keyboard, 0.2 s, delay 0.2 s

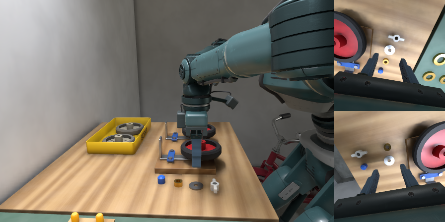R 105 256 980, 0 100 0, -10 0 -99, 53. L 64 256 562, 0 100 0, -11 0 -99, 53. Base. Camera 1137, -1 24 97, 100 3 0

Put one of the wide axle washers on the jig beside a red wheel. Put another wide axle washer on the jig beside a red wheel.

R> a1 f8 L> f8
